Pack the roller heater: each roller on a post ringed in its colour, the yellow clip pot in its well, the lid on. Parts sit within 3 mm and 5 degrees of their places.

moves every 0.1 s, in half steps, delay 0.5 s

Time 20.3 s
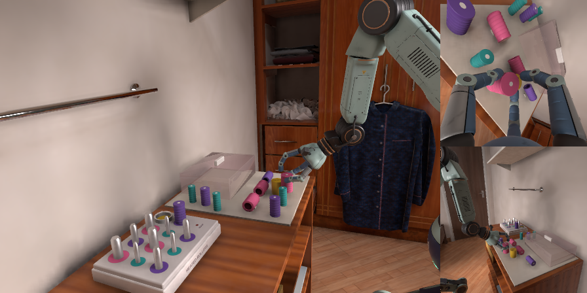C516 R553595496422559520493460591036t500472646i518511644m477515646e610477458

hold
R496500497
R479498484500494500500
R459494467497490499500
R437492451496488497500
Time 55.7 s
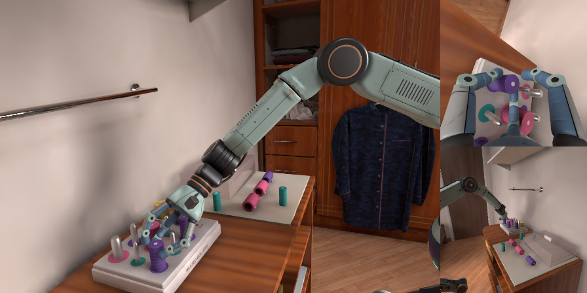C516 R459594395436560451424462553042t500470647i522512645m474516646e569505424

R503446505
R521442532500498500500
R540456563500494500500t500494500i506503500m495503500
R553472583502492499500
R556488590504490498500
R556500590504488498500
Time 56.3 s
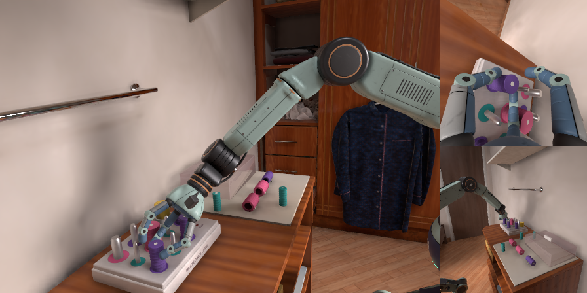C516 R459592395436560451424462553047t500468647i527515646m472516646e569504424

R556504590501488497500
R556504590501488497500
R559508591504488498500
R557510592504488498500
R556510590504488498500
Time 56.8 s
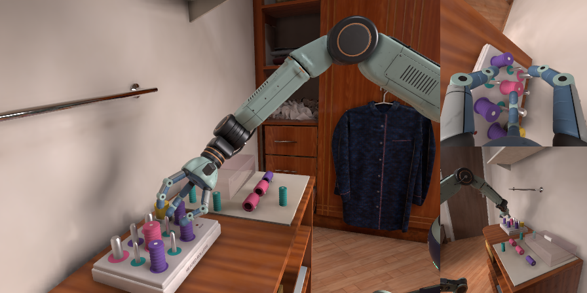C516 R470582412439560449421461548058t500463647i532518646m468518646e578494432

R556512590503486496500
R555512589503486496500
R554514589504486498500
R555514589504486498500
R555514589504488498500
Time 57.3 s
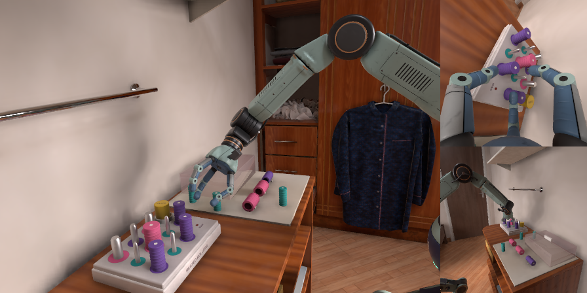C516 R486584436446563444416461538060t500462647i533519646m468519646e583492444

R556514590504488498500
R555516589504486498500
R555518589504486498500
R556520590504488498500
R555518589504490498500
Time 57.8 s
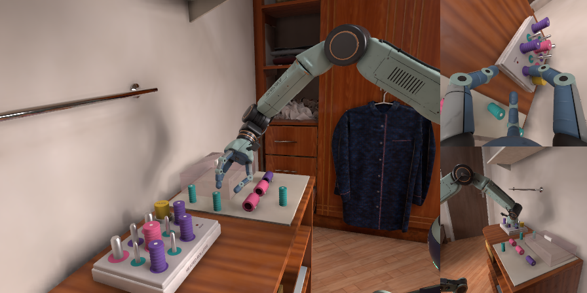C516 R502587461455565439411462526060t500462647i533519646m468519646e587496457

R555518587504490498500
R555520589504490498500
R553520583502490499500
R547520577502492499500
R538520562502496499500
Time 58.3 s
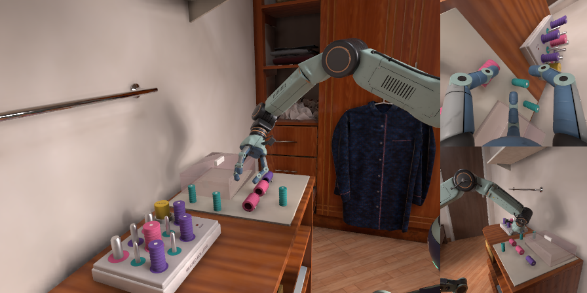C516 R519592488464568437408463513060t500462647i533519646m468519646e592506473

R529516544502496499500
R516508523
hold
hold
hold
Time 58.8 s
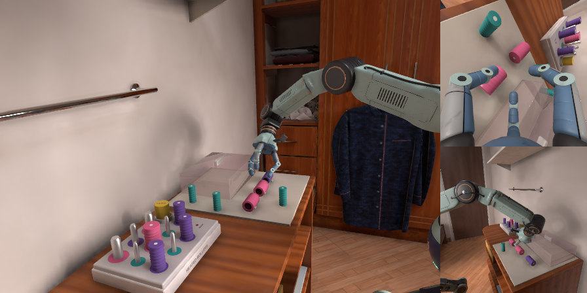C516 R533597509469570435407464505060t500462647i533519646m468519646e596518484

R490514489499502498500
R481528480
R484536481
R494536487502500499500
R498534492
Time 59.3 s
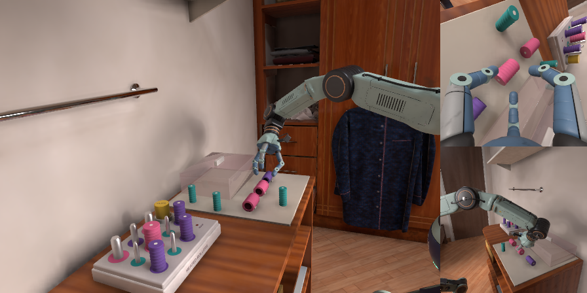C516 R537599515471570435407464503060t500462647i533519646m468519646e598523487

R497528495t500506500i495498500m505497500
R498522496t500502500i499500500m501499500
R500516500t500505499i494497499m506497499
R500510500t500505500i496498500m504498500
hold
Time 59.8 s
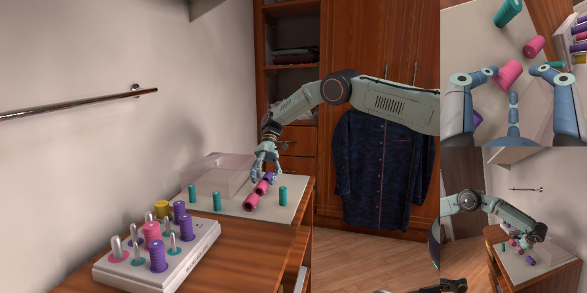C516 R534607511471571436406465503060t500462647i533519646m468519646e596525486

Rt500504501i497498501m503498501
Rt500503500i497498500m503498500
Rt500502499i498499499m502499499
Rt500505498i495497498m506497498
R500498500t500508497i492495497m509494496
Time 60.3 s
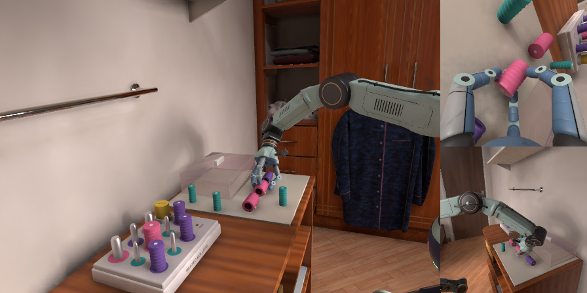C516 R534612511471571436406465503047t500469646i528516646m473516646e595528487

R500486500t500508497i492495497m509493496
R500470500t500509498i493496498m509492497
R500452500t500509497i497498499m508491497
R500434500i498499500
R500428500t500508497i499500500m507491496
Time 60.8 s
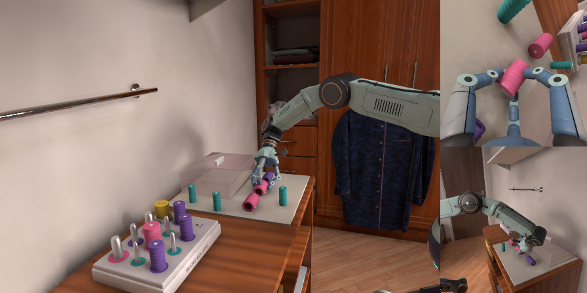C516 R534611511471571436406465503038t500472646i522512645m476516646e595528487

R500434500t500507498i501501501m505491497
R501462502t500506498i502501501m504491498
R499486503t500505498i503502501m503491498
Ri501501500m503493498
Rt500504498i501500500m503494498
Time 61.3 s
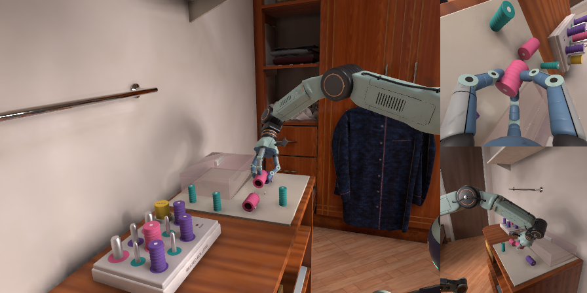C516 R534599511471571436406465504034t500473646i518510644m477516646e596521485

R498500496t500507498i498498499m506493497
R483492484504494504500t500509497i496497498m508491496
R467484470511486508500i495497498m509490496
R452480457516480510500t500509497
R445480452521478512500
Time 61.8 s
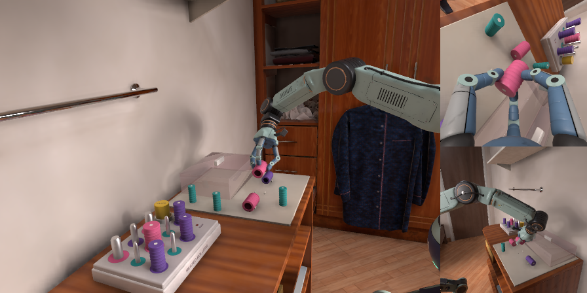C516 R534592511471571436406465503037t500472646i520512645m475515646e597517484

R444482450522476513500i499500500
R447482453523476515500t500508498i500500501m507491497
R448484454523474515500i501501501
R452486457523474515500t500507498m506492497
R454486458522476513500t500506498i503502501m505493498
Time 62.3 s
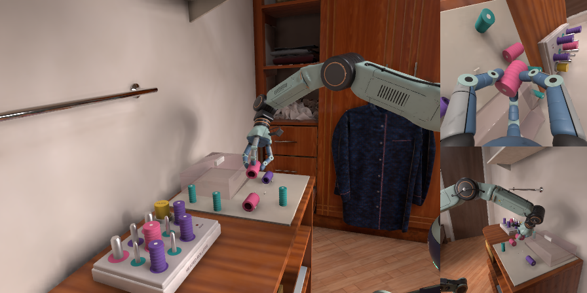C516 R526589504474575439409460490034t500473646i517509643m476514646e593513479

R457488459522476513500t500504499i503502501m504495499
R455488460523474515500i504502501m503496499
R456488462523474515500t500503499i504502501m502497499
R459490462522476513500t500502499
R459490462522476513500m502497499
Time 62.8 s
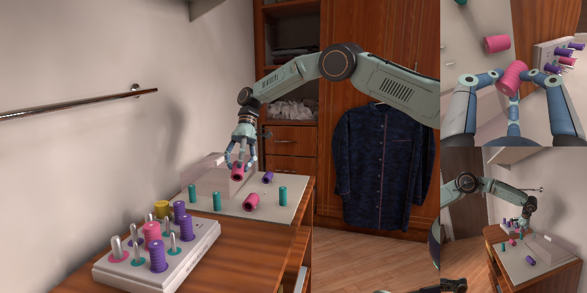C516 R510585491476585452422454457035t500472647i518510644m476514646e587504466

R460490464523474515500t500505499i499499500m505495498
R462492463523474515500t500508498i495497498m508493497
R462492463522476513500t500510497i492496497m510492496
R459490462522476513500t500508497i495497498m508492496
R459492462523476515500t500505498i501500500m505493497
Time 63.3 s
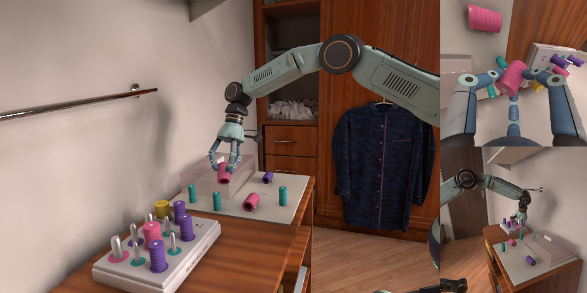C516 R498582480474590465442457431040t500472647i522513646m475515647e583500457

R460494464523476515500t500504499i504503502m503494499
R462494463521474514500t500503499i505504502m501494499
R461494462521474514500t500503499m501496499
R458494461523476515500t500502499i503501501m501497499
R459494462523476515500
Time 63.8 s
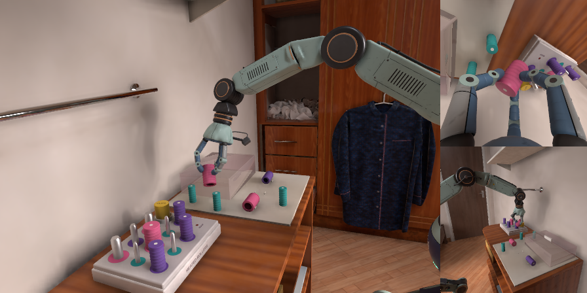C516 R487580471469593479466468411034t500473647i517510644m477515646e581496448

R458494461523476515500t500504498i499499499m504495498
R455496460523476515500t500507498i495497498m507493497
R454498458522474513500t500508497i493496497m509492496
R453498456522474513500t500509497i494496498m510491496
R451500455521476516500
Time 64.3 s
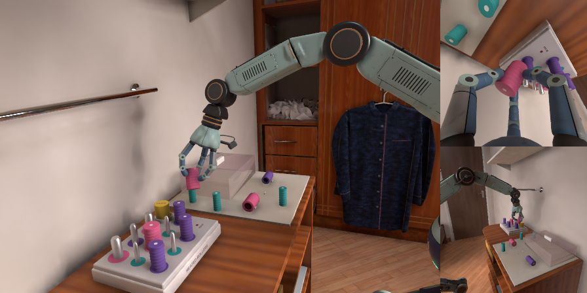C516 R476578461460591490492486401040t500472647i523513646m475515647e579495441

R447502453521476516500t500507498i499500500m507491497
R446504451522476513500t500506499i501501501m505492498
R446508451521476514500t500505499i503502501m503493498
R454510458517482512500t500504499i504503502m502493499
R463510467511488508500t500503499i504502501m501495499
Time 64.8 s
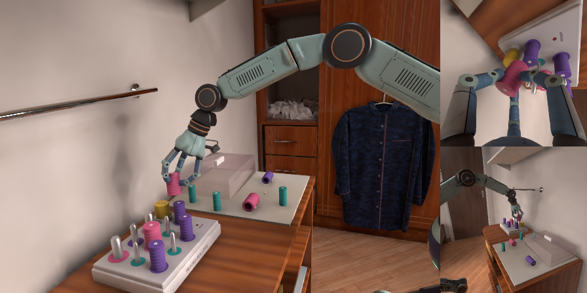C516 R464578450451587498514505401034t500473646i517510643m477515646e576497435

R479506481504494504500i504502501m501496499
Rt500502499m502497499
R501498502501500502500i502501501m502497499
R501500502t500503499i500501500m503496499
Rt500506498i496498499m506494497
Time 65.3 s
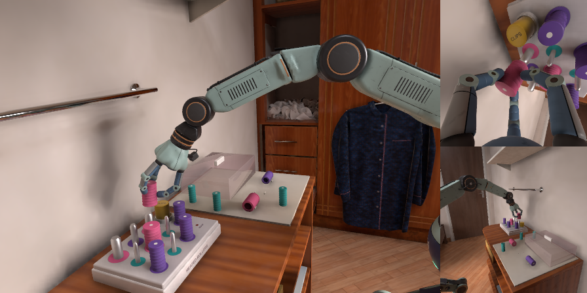C516 R449579438441581502532526409037t500472647i520512645m475515647e569505428

Rt500508498i494497498m508493497
R502506504502500490500t500507498
R503512505503500483500
R502516504503500487500t500505498i501500500m504493498
R501516502t500504499i503501501m502494499
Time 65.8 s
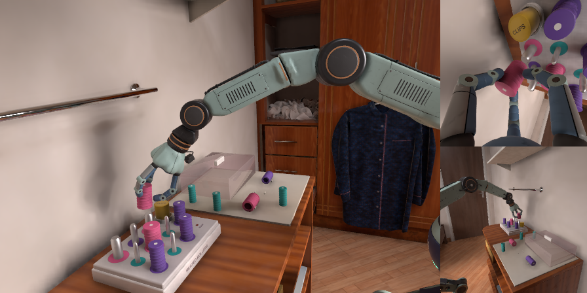C516 R448580437440580503533527410040t500472647i523513646m475515647e569506427

R500518500t500503499i504502501m501495499
R500520500t500502499i504502501
R500528500i503502501m501496499
R501534502
R501544502t500505499i498499500m505495498
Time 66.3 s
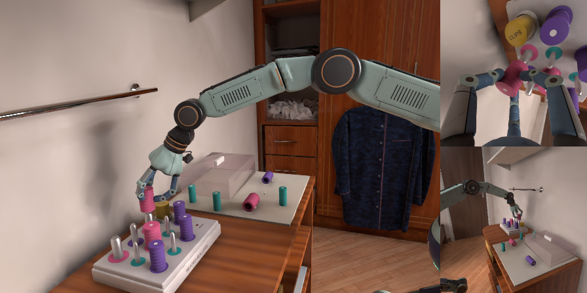C516 R449583438447585504535526410035t500473647i518511644m476516646e567510427

R502548499t500508498i493496498m510492496
R500540500t500509497i493496497
R500530500t500507498i496498499m508492497
R500516500t500505499i501501501m505493498
Rt500504499i504503502m503494499
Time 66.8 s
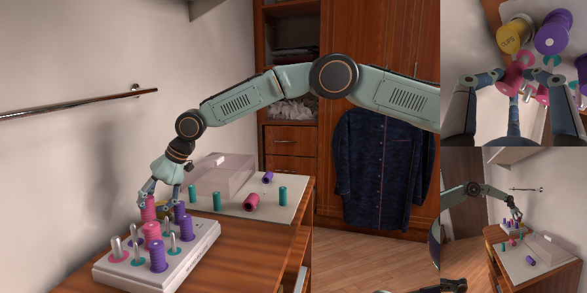C516 R449590438447585504535526410040t500472647i522513646m475515647e565513427

Rt500503499i505503502m502495499
Rt500503499m502496499
Rt500502499m502497499
Rt500501500i499499500m501499500
Rt500499500i499499499m499500500
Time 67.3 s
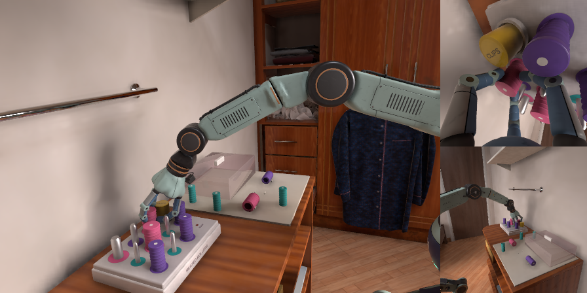C516 R449598438447585504535526410035t500473647i517510644m476515647e564517427

Rt500497500i501501499m497502500
Rt500495500i503502500m496502500
Rt500491500i509505501m492504500
Rt500494499i509505501m496502499
hold
Rm500499500
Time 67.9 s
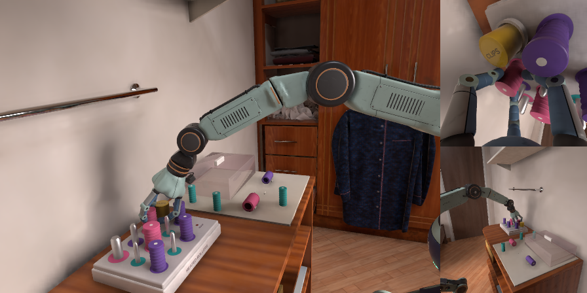C516 R449598438447585504535526410039t500472647i521512646m475516647e564517427

hold
Ri501501500
hold
hold
R500470500
